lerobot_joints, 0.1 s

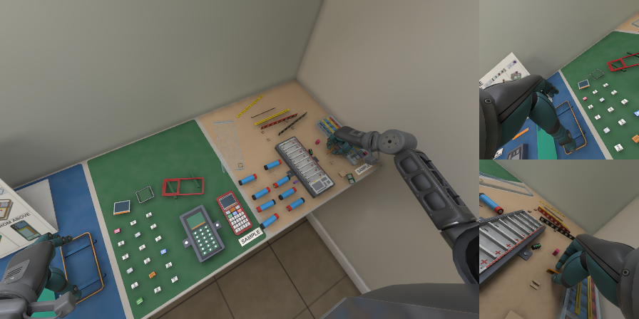R joints -33 25 31 106 59 -49 -33, 350 -510 841, 10 2 -99, 99 7 10, 4, tips 15 33 124, 16 60 125, 6 43 74, -10 41 66. L joints -31 46 9 142 26 -71 32, 368 313 980, 0 1 -100, -100 0 0, 96, tips 15 12 123, 21 -106 124, 4 -106 125, -13 -107 122. Torso joints 452. Base. Camera 184 50 1499, 39 -30 -87, -51 -86 7
{"right_j1.pos": -33.2, "right_j2.pos": 25.3, "right_j3.pos": 31.5, "right_j4.pos": 106.0, "right_j5.pos": 58.5, "right_j6.pos": -48.5, "right_j7.pos": -32.8, "right_grip.pos": 4, "right_thumb_x.pos": 15.1, "right_thumb_y.pos": 32.8, "right_thumb_z.pos": 124.4, "right_index_x.pos": 15.9, "right_index_y.pos": 60.3, "right_index_z.pos": 124.9, "right_middle_x.pos": 6.1, "right_middle_y.pos": 43.5, "right_middle_z.pos": 74.5, "right_ring_x.pos": -10.2, "right_ring_y.pos": 40.7, "right_ring_z.pos": 66.5, "left_j1.pos": -30.7, "left_j2.pos": 46.2, "left_j3.pos": 9.1, "left_j4.pos": 141.9, "left_j5.pos": 25.9, "left_j6.pos": -70.8, "left_j7.pos": 31.9, "left_grip.pos": 100, "left_thumb_x.pos": 15.0, "left_thumb_y.pos": 12.0, "left_thumb_z.pos": 123.1, "left_index_x.pos": 21.1, "left_index_y.pos": -105.6, "left_index_z.pos": 124.2, "left_middle_x.pos": 4.0, "left_middle_y.pos": -106.2, "left_middle_z.pos": 125.3, "left_ring_x.pos": -12.6, "left_ring_y.pos": -106.9, "left_ring_z.pos": 121.5, "t1.pos": 451.6, "forward.pos": 0.0, "left.pos": 0.0, "turn_left.pos": 0.0}

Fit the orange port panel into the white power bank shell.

{"right_j1.pos": -33.0, "right_j2.pos": 25.1, "right_j3.pos": 30.9, "right_j4.pos": 105.1, "right_j5.pos": 58.6, "right_j6.pos": -47.7, "right_j7.pos": -33.4, "right_grip.pos": 4, "right_thumb_x.pos": 15.3, "right_thumb_y.pos": 32.8, "right_thumb_z.pos": 124.4, "right_index_x.pos": 16.1, "right_index_y.pos": 60.3, "right_index_z.pos": 125.4, "right_middle_x.pos": 6.0, "right_middle_y.pos": 43.3, "right_middle_z.pos": 74.5, "right_ring_x.pos": -10.2, "right_ring_y.pos": 40.9, "right_ring_z.pos": 65.9, "left_j1.pos": -30.7, "left_j2.pos": 46.2, "left_j3.pos": 9.1, "left_j4.pos": 141.9, "left_j5.pos": 25.9, "left_j6.pos": -70.8, "left_j7.pos": 31.8, "left_grip.pos": 100, "left_thumb_x.pos": 15.0, "left_thumb_y.pos": 12.0, "left_thumb_z.pos": 123.1, "left_index_x.pos": 21.1, "left_index_y.pos": -105.6, "left_index_z.pos": 124.2, "left_middle_x.pos": 4.0, "left_middle_y.pos": -106.2, "left_middle_z.pos": 125.3, "left_ring_x.pos": -12.6, "left_ring_y.pos": -106.9, "left_ring_z.pos": 121.5, "t1.pos": 451.6, "forward.pos": 0.0, "left.pos": -0.2, "turn_left.pos": 0.0}
